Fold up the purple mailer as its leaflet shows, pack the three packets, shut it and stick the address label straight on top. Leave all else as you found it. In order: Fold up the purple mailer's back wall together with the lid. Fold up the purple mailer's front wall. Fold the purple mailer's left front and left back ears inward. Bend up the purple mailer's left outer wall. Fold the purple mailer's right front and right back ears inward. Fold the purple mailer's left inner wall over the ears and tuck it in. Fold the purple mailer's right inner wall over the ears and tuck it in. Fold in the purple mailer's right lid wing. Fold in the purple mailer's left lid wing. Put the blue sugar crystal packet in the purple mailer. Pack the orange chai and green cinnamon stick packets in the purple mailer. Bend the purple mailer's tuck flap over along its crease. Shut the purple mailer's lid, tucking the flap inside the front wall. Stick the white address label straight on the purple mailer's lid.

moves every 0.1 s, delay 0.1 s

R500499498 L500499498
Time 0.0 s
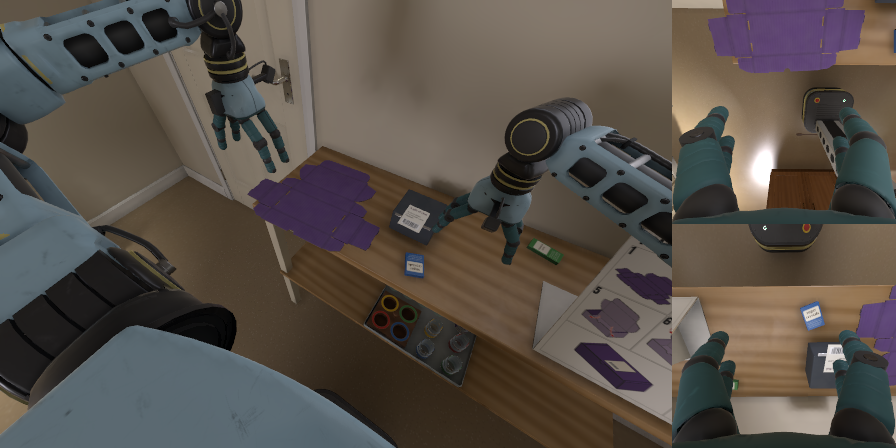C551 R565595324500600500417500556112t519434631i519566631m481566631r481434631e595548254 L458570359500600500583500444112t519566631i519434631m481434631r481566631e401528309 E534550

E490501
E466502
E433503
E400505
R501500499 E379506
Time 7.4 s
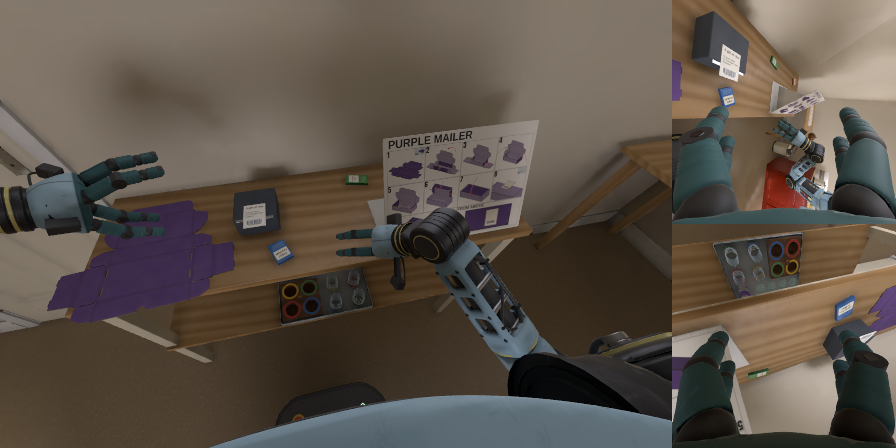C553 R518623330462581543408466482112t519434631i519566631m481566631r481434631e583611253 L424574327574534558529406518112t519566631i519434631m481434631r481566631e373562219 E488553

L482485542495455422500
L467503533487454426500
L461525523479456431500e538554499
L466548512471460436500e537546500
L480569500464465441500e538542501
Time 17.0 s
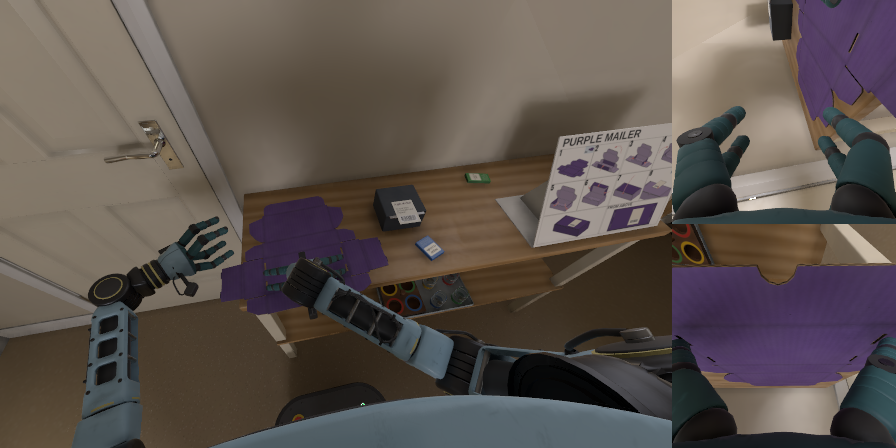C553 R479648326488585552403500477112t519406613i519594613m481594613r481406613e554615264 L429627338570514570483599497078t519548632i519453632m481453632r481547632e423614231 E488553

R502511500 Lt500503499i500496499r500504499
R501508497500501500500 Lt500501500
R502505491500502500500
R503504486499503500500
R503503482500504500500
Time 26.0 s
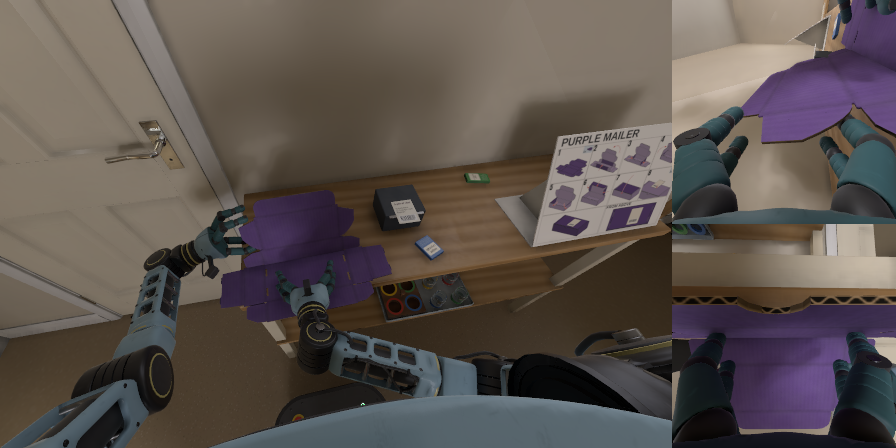C553 R480646323482550585402501479112t519432630i519572629m481566631r481434631e564616257 L445625347589482541518598504088t519554630i519450631m481450631r481550631e424606260 E488553

R508490508487501498500i500490503 L457498478496494513500
R508491509483501498500t506501500i500495502 L469493460497496514500
R508493510479501498500t503500500i500500501 L486490445498498513500t500499500e495521435
R506496511477500496500t496499501i500502500 L504492437498500510500t500499500
R506499512476500496500t493499501 L517496434498502507500
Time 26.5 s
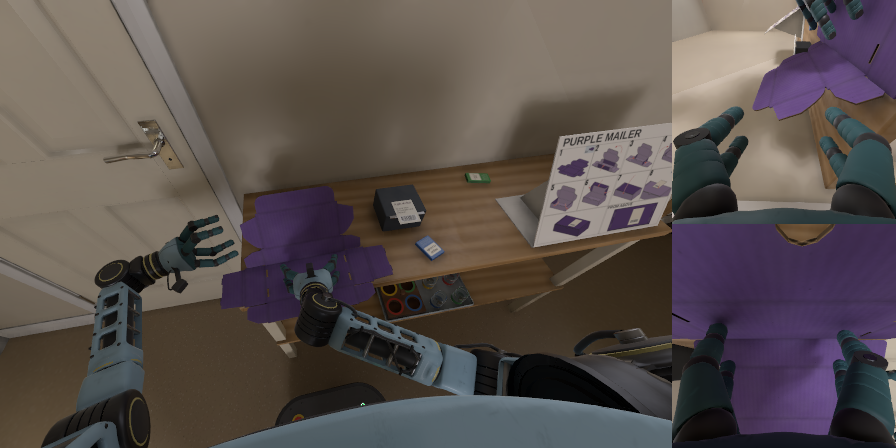C553 R483643326485567572402501480112t528435631i519564632m481566631r481434631e563615259 L431624335588500548500600500084t519551631i519450631m481450631r481550631e419610245 E488553

R505501512476500495500 L525502435499502506500
R506501512475500495500t495500500 L530506437499503505500
R506501512476500495500 L534510438499503504500
R506502512477500495500 L537513440499502503500
R505505510481500496500 L540518443500502502500
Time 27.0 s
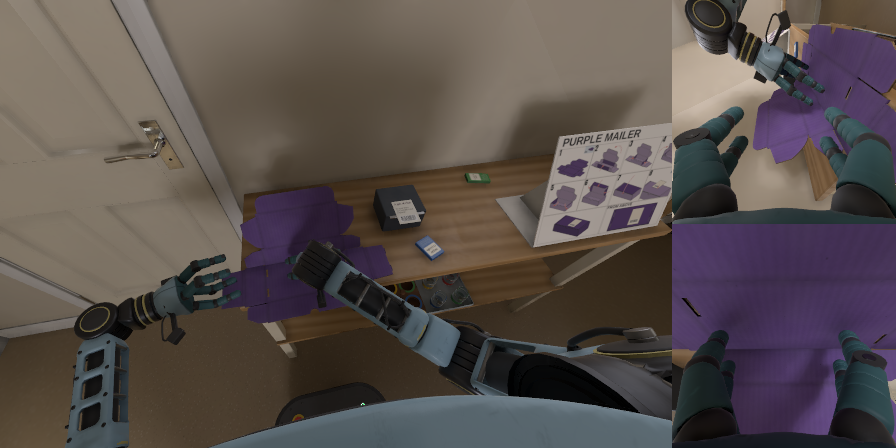C553 R486644331491589545402500480112t519434631i519565632m481566631r481434631e556614267 L441626309588509546491600497084t519550631i519450631m481450631r481550631e425615217 E488553

R503509506486500497500 L543521447
R502513503491500499500 L544525453
R502517501 L543528461
R501516500 L539530474
L533531490
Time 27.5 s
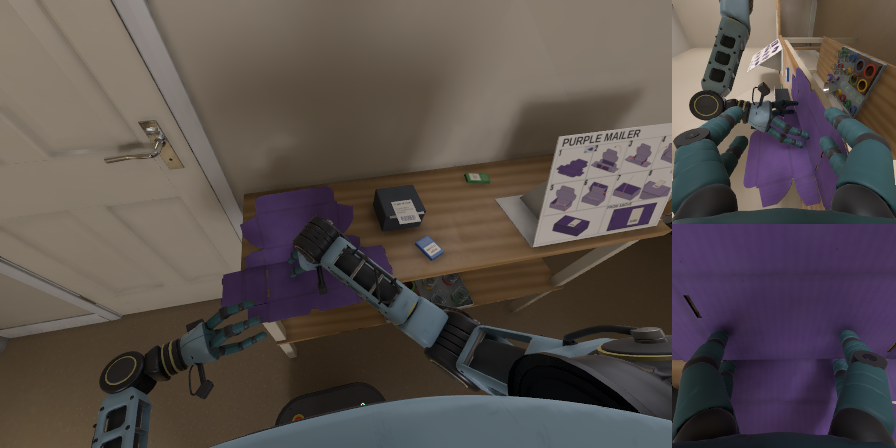C553 R486648333493595530402500480112t519433631i519566631m481566631r481434631e551612273 L458636290588510546490599498084t519550631i519450631m481450631r481550631e437611198 E488553

L524526506
Ri500501500 L515518518
L508509520
Rt501502501 L504504515
hold
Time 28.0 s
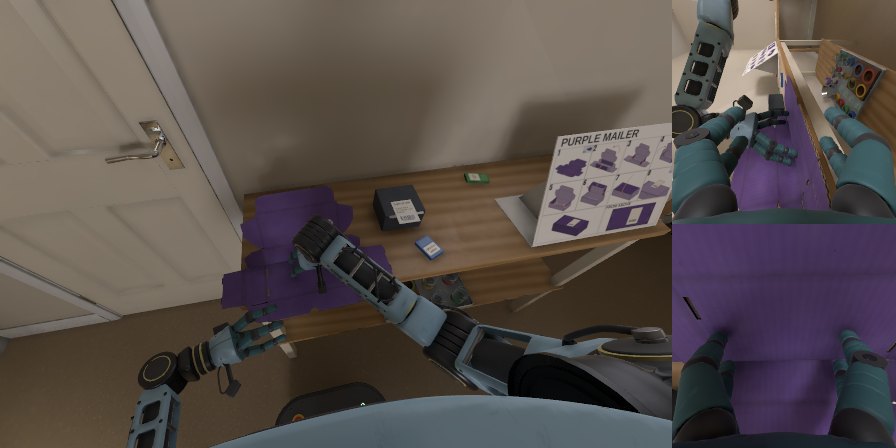C553 R486648333493595529402499480112t518433631i519566631m481566631r481434631e550612274 L466644293589509545490600498084t519550631i519450631m481450631r481550631e441612201 E488553

Rt502502501
Rt502503501
hold
Ri500501499
hold
Rt502504501 L499501502
L499501503
R502513500501499500500t503504502 L499501503
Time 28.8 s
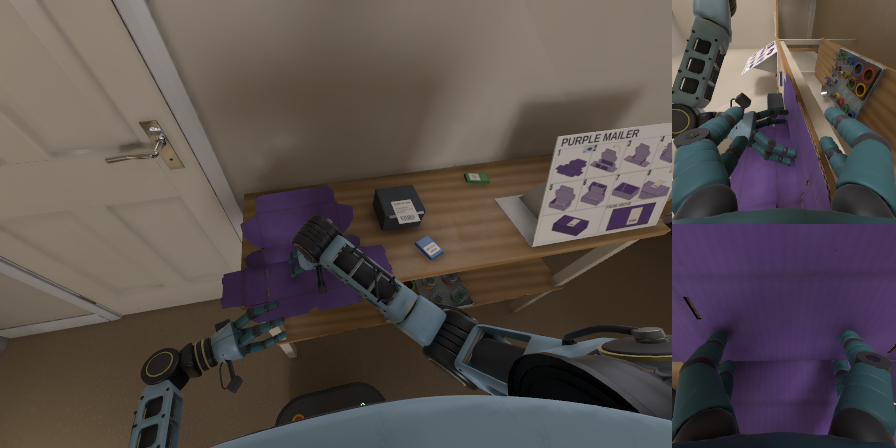C553 R486648334494595529402500480112t518433630i519567630m481566631r481434631e550612274 L466644294589510545490599498084t519550631i519450631m481450631r481550631e441612202 E488553

Ri500500501
Ri500499501
Rt502504502
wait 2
Rt502505502 L501495501
L502487500
Ri500498501 L502479501
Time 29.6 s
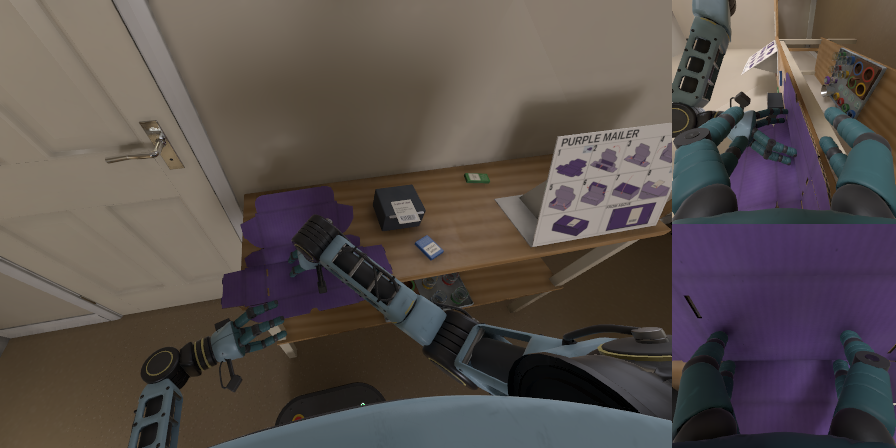C553 R486648334494595529402500480112t519433631i519567631m481566631r481434631e550612274 L466644295589510545490599498084t519550631i519450631m481450631r481550631e441612202 E488553

L501476502
L499476506
L498476510r500495501
L497478515r500491502
L497481519500499501500r500488502
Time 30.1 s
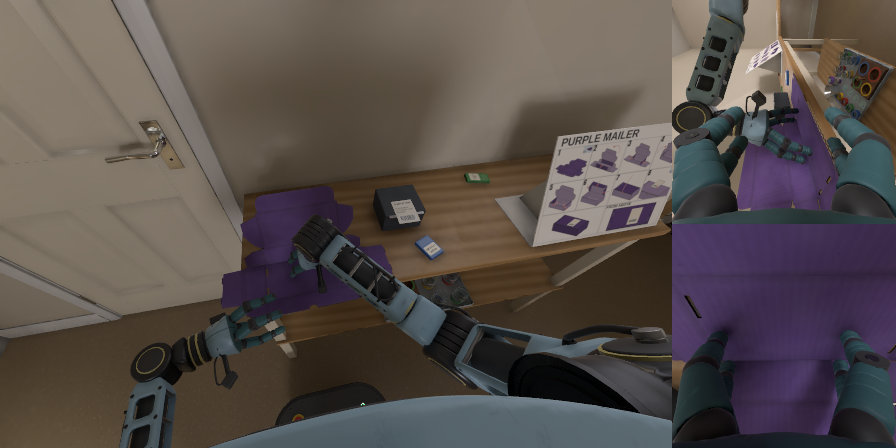C553 R486648334494595529402500480112t519433631i519567631m481566631r481434631e550612274 L466635295589510545490599497084t519550631i519450631m481450631r481558629e441612201 E488553

Rt502506502i500497502 L497486523500499505500r500486502
L499491525499500509500r500484503
L501496527498500515500r500483503
L503501527497500519500r500484502
L505505526497500523500r500484502e489505519
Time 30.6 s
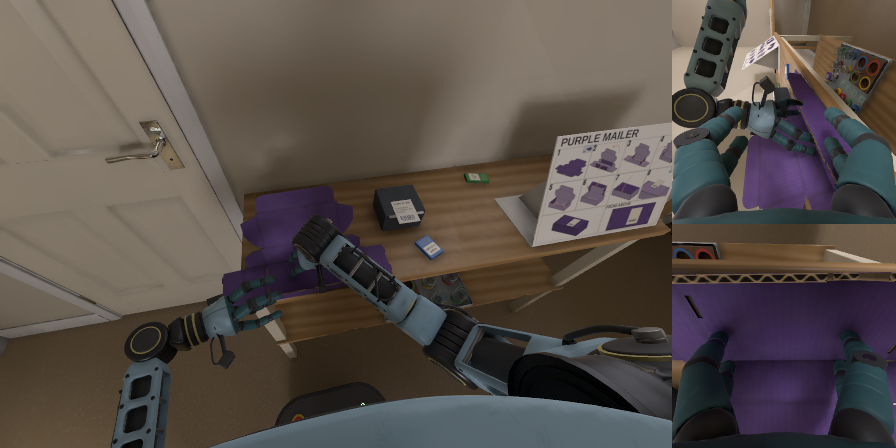C553 R486648334494595530402500480112t519434631i519567631m481566631r481434631e550612274 L465630303588518545483598495084t519550631i519450631m481450631r481555630e437614206 E488553

Ri500496502 L506508526497500524500e490504520
Ri500496502 L505508521498500519500
Ri500495501 L502506514499500512500r500496500
Lr500499500
Lr500501500
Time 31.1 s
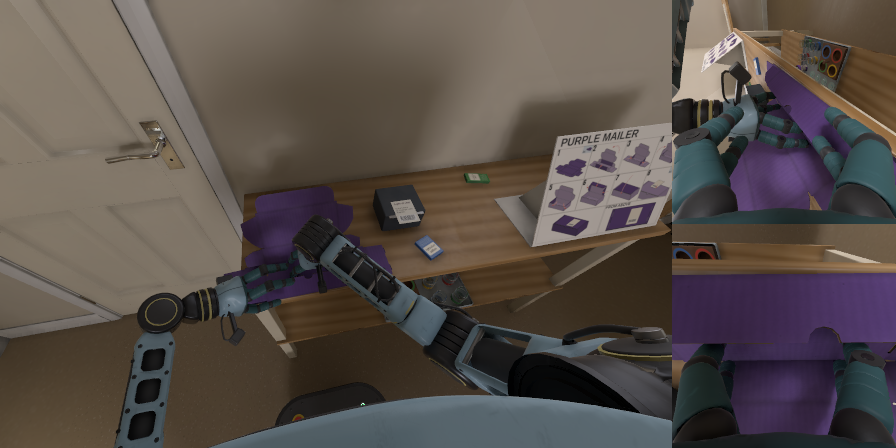C553 R486648334494595530402500480112t519434631i519567631m481566631r481434631e550612274 L467633311579543543457590490084t519550631i519450631m481450631r481542632e434615212 E488553

Lr500505500
Ri500495502 Lr500507499
Ri500494502 L500500501501500498500r500509499
L498497495502500492500r500511499
Rt502507502 L495495488503500485500r500512499
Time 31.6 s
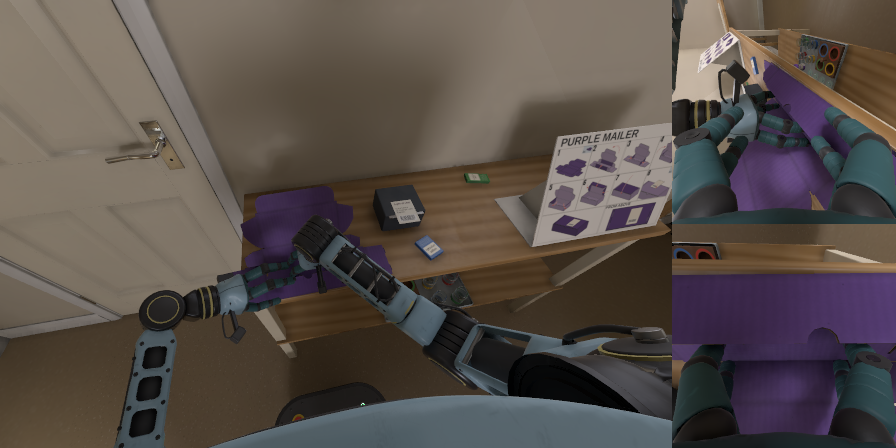C553 R486648334494595530402500480112t519433631i519567630m481566631r481434631e550612274 L467633311579544543456589491084t519550631i519450631m481450631r481541632e433615213 E488553

Ri500494503 L494494483504500480500r500513499
L494496479505500478500r500512499
Ri500493503 L495500477505500480500r500512498
L494503473504500484500
Ri500492503 L489504468502500489500
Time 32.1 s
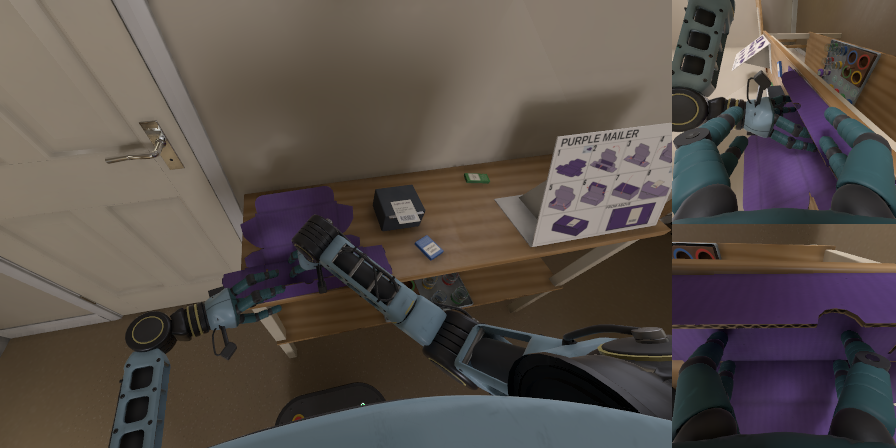C553 R486648334494595529402500480112t519434630i519567630m481566631r481434631e550612274 L465630304587521545479598495084t519550631i519450631m481450631r481552631e436614206 E488553

R501510499500500500500t502507503 L481502463501500493500r500502500
R499502496498500500500 L468499463r500496501
R497496492494500499500 L457496468r500494501
R493493485490500498500 L446494477r500494501e480495493
R490493479487500497500i500494503 L446494486
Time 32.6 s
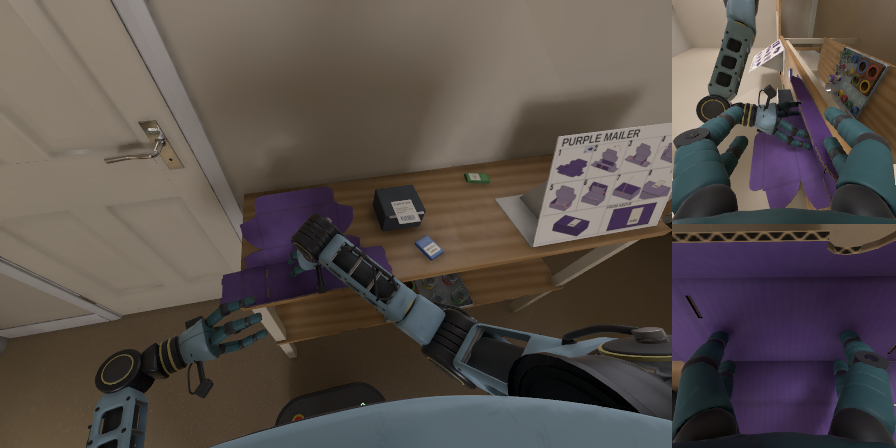C553 R486648332495596526402500480112t519435632i519565631m481566631r481434631e549611274 L456630290588511545489599497084t519550631i519450631m481450631r481554631e436610195 E488553

R489496474485500497500t500501500i500501500 L461495493
R491500472486500497500t499496499i500504499
R495502473489500498500t498494498i500505498
R499501475493500499500i500504498
R503501477
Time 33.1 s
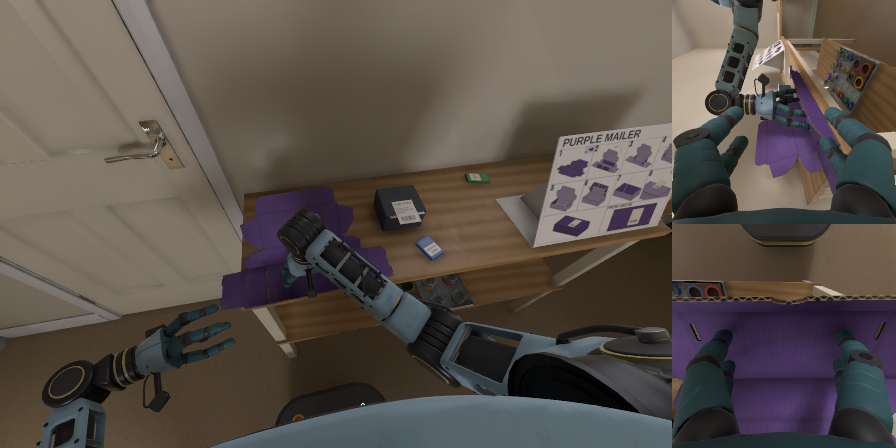C553 R483647323498600510402500480109t520438633i519563633m481566631r481434631e543610273 L442628286589510545490599497084t519550631i519450631m481450631r481551631e430609196 E488553

R504500478499501500500
R504501478500502500500
R504500480500502500500
R503500486
hold
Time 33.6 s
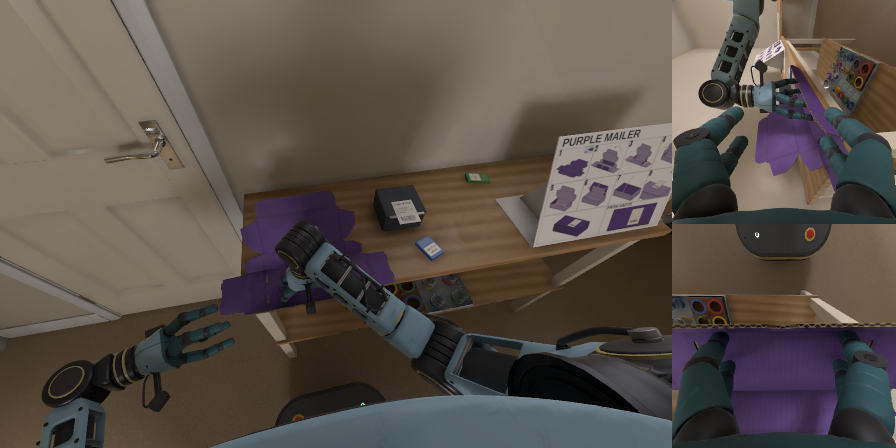C553 R483647313499600506402500481112t518434631i519566631m481566631r481434631e544613268 L442628287589510545490599497084t519550631i519450631m481450631r481550631e430609196 E488553

hold
hold
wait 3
L502499497
hold
hold
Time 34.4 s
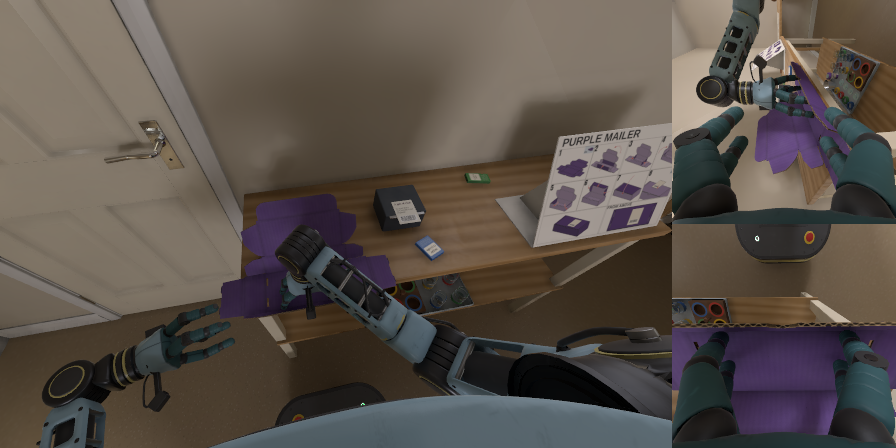C553 R483647311499600505402500482112t518434631i519566631m481566631r481434631e545613267 L442628286589510545490599497084t519550631i519450631m481450631r481550631e430609196 E488553

hold
L501500499
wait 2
R506496511509500502500 L497501509488500496500t500510500i500489500m500489500r500510500
R510493523519500504500 L494502520476501492500t500521497i500478497m500477497r500522497
R513493531528500506500 L491503529466501489500t500531489i500467488m500467488r500533488
